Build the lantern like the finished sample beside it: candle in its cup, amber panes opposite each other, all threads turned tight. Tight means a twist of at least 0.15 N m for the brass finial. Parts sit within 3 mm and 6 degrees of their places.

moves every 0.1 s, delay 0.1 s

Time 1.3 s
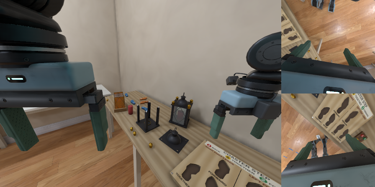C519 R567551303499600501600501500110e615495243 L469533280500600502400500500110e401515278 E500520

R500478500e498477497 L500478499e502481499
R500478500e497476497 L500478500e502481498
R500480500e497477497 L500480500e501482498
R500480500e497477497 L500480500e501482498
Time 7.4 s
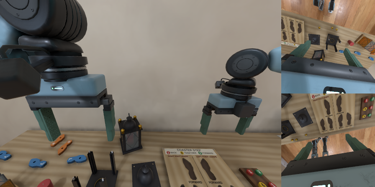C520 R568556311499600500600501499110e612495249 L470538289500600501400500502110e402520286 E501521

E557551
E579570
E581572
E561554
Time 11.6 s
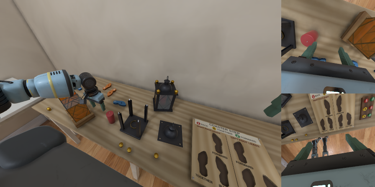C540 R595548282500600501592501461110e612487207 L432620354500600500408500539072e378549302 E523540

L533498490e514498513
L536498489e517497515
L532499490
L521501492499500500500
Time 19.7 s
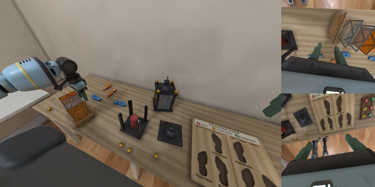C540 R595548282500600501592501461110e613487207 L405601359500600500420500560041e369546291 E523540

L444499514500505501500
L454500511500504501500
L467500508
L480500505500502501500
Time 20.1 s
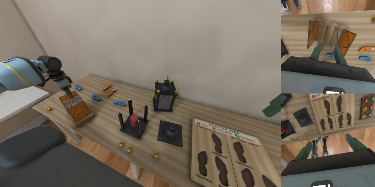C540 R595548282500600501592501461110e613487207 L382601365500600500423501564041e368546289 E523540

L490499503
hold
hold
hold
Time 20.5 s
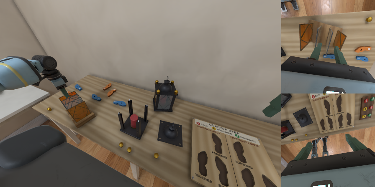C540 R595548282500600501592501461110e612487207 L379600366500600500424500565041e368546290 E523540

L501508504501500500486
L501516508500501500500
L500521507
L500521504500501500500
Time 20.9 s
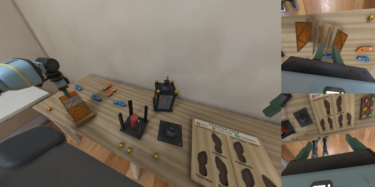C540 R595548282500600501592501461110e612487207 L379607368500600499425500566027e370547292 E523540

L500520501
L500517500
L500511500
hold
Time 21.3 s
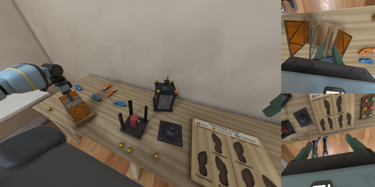C540 R595548282500600501592501461110e612487207 L380613369500600500425500567027e370548293 E523540

hold
hold
L500500500500500500472
L500500500
hold
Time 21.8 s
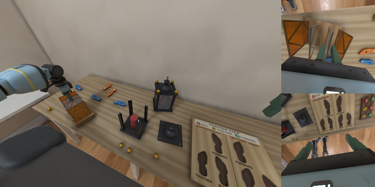C540 R595548282500600501592501461110e612487207 L380613368500600499425500567003e370548293 E523540

hold
L498500501501500500500
hold
L499492501
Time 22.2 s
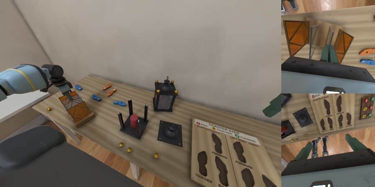C540 R595548282500600501592501461110e612487207 L380613368501600499425501567003e370548293 E523540

L499478501
L499462501
L500448501501499501500
L501441501501498500500
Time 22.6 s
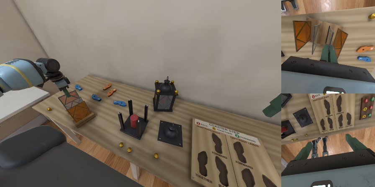C540 R595548282500600501592501461110e613487207 L380595368500600500425500566003e370546292 E523540

L502438501501497499500
L506440500502496499500
L514443497502496499500
L528453493501496499500e503489505
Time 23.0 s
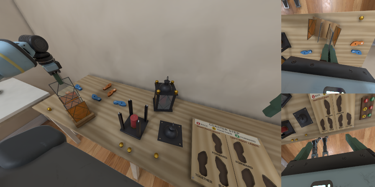C540 R595548282500600500592500461110e613487207 L382573368501600503422500562003e371542294 E523540

L543467489501496499500e503491503
L553481486502495499500e502495502
L557492485502495499500
L559498484501496499500
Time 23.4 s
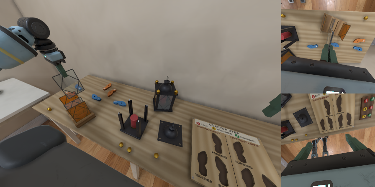C540 R595549282500600501592501461110e613487208 L406564361502600506417498556003e372540295 E523540

L559500484501496499500
L559500484501496498500
L560500484501496498500e513494515
L560500484501496498500
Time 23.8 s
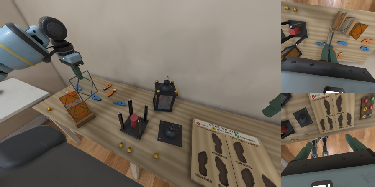C540 R595548282500600500592500461110e612487207 L431563354503600508414498551003e377538300 E523540

L560499484501496498500
L559499484501496499500
L559500484501496499500
L559499484501496498500
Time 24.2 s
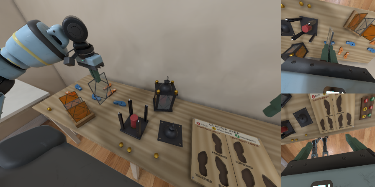C540 R595548282500600501592500461110e612487207 L456563347504599510411499545003e387536310 E523540

L557499484501496498500e533491521
L547502486501497499500
L533506490501498499500
L518507495
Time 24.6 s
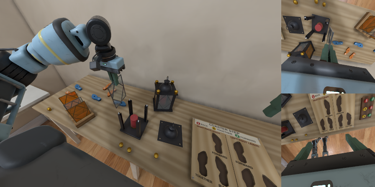C540 R595548282500600500592501461110e612487207 L473564342505599511409500542003e399534317 E523540

L506504499
hold
hold
hold
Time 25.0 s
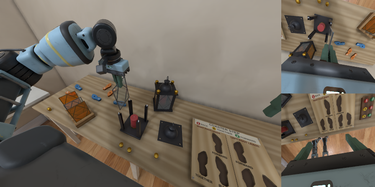C540 R595548282500600501592501461110e612487207 L475565342505599511409500541003e401534318 E523540

L500511499
L499521499
L498518498
L498507497
L500506500498500501500
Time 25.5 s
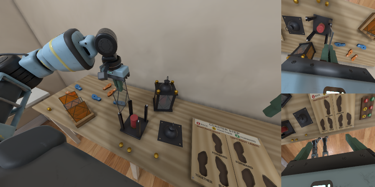C540 R595548282500600500592501461110e612487207 L474572341505599511409500541003e399537317 E523540

L502510504495500502500
L503515507493500503500
L503519508493500503500
L503524506495500503500e510506505
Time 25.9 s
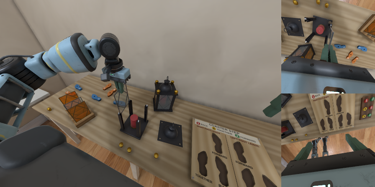C540 R595548282500600501592501461110e612487207 L475577343503600504409501541003e402539319 E523540

L502529504496500502500e506507503
L501534502
L500537501
L500539500
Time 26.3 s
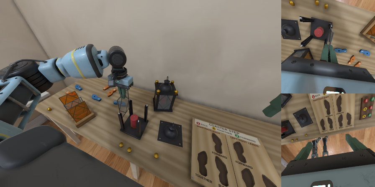C540 R595548282500600501592501461110e612487207 L476593345500600499409501541003e404545320 E523540

L500538500
L500535500
L500531500
L500523500
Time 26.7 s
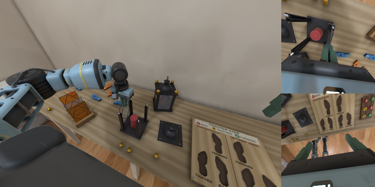C540 R595548282500600501592501461110e612487207 L476608346500600499409501541003e404551320 E523540

L500516500
L500507500
hold
hold
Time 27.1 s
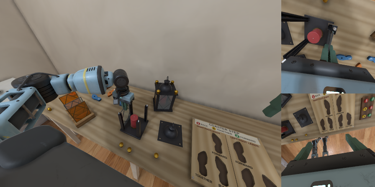C540 R595548282500600501592501461110e612487208 L477612346500600499409501541003e404553320 E523540

hold
L500503500500500500523
hold
hold
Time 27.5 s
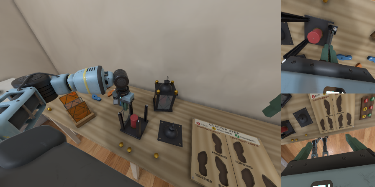C540 R595548282500600501592501461110e613487207 L477612346500600499409501541019e404553320 E523540

L499500500
hold
hold
L500492500
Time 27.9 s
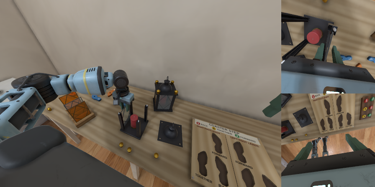C540 R595548282500600501592501461110e612487207 L476612346500600499409501541026e404553320 E523540

L500478500e500488501
L489471502500501500516e491484497
L468475505500502500500
L451485507500503500500
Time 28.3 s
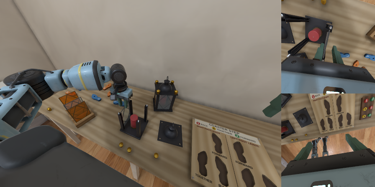C540 R595548282500600501592501461110e612487207 L470602347500600500410500543041e398548318 E523540

L443494508500505500500
L440499508500506500500
L440500508500506500500
L440500508500506500500
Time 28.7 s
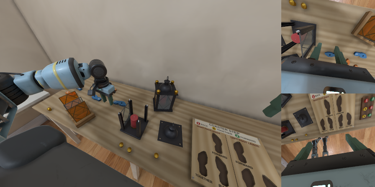C540 R595548282500600501592501461110e612487207 L445601350501600500413501550042e382548306 E523540

L440500508500505500500
L440500508500505501500
L440501508500506501500
L441500508500506500500
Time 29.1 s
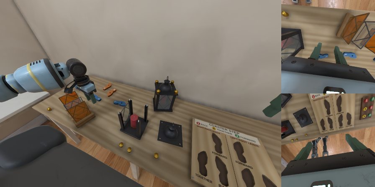C540 R595548282500600501592501461110e613487207 L419601353500600500418500557042e371547294 E523540

L441500508500506500500
L444500508500506501500
L450500507500505501500
L462500505501503500500
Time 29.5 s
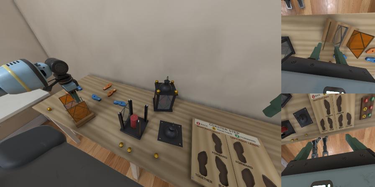C540 R595548282500600501592501461110e613487207 L396601357500600500423500564042e366546286 E523540

L476500503501502500500
L488500501
hold
hold
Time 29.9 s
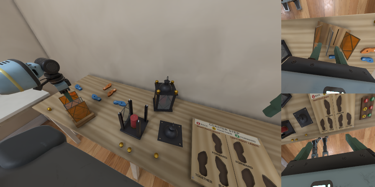C540 R595548282500600501592501461110e612487207 L389601358500600500424500565042e365546284 E523540

hold
L500508504500501500486
L501515508500502500500
L501520507
L500520503
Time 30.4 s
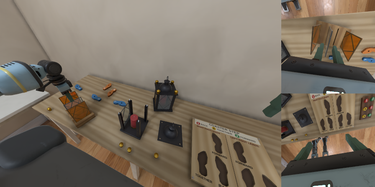C540 R595548282500600501592501461110e612487207 L389608360500600500425500566028e366547286 E523540

L499519500
L500517500
L500511500
hold
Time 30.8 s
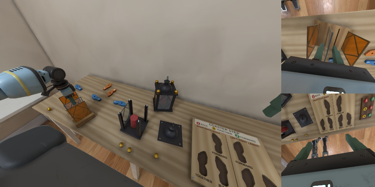C540 R595548282500600501592501461110e612487207 L389613360500600500425500566028e366548287 E523540

hold
hold
L500499500500501500472
hold
hold
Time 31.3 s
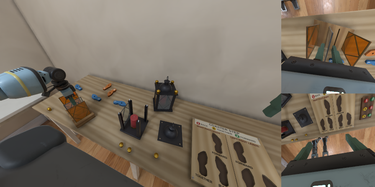C540 R595548282500600501592501461110e612487207 L389613360500600500426500567010e366548287 E523540

hold
hold
hold
L499492501
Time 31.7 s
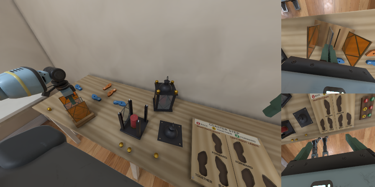C540 R595548282500600501592501461110e612487207 L389613360501600499426501567003e366548287 E523540

L499477501
L500459502501499501500
L500445502
L501437501501498501500
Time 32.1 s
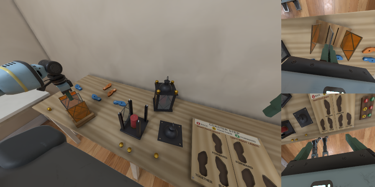C540 R595548282500600501592501461110e612487207 L389598360500600500425500566003e366546286 E523540

L501434500501497500500
L505436500501496499500
L512438498501496499500
L525447494502497499500
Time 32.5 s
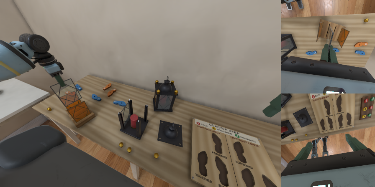C540 R595548282500600501592500461110e613487207 L391570360501600502422500562003e368543290 E523540

L539462491502497499500e507491512
L549477488501496499500e507492510
L557490485501496499500e509494512
L561499484501497499500e510496513
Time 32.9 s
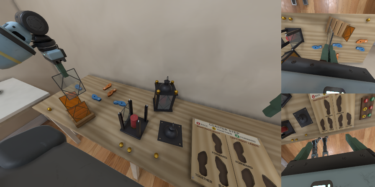C540 R595548282500600500592500461110e612487207 L414559353502600505418498557003e372540295 E523540

L562502484501497499500
L563503483501496499500
L563504483501496498500
L563503484501496498500
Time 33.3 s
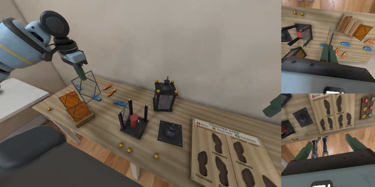C540 R595548282500600501592500461110e612487207 L437560347502600507415498553003e379539303 E523540

L563502484501496499500
L562503483501496499500e534494526
L563503483501497498500e536486523
L562502483501497498500e539482521
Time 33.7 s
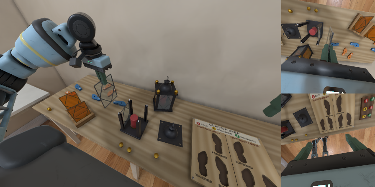C540 R595548282500600500592500461110e612487207 L464561340504600508413499548003e394536314 E523540

L562502483501496499500e543487521
L562502484502496499500e548490520
L561503485502496499500
L554504486501497499500
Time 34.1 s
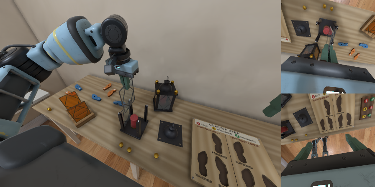C540 R595548282500600500592500461110e612487207 L490563333504599511410499543003e414530322 E523540

L539507489
L522509493500499499500
L509505497
hold
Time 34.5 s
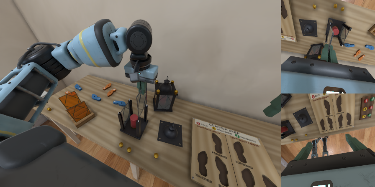C540 R595548282500600501592500461110e612487207 L502565329505599511409500541003e425531325 E523540

hold
hold
L499510500501500499500
L498520499
L497517497
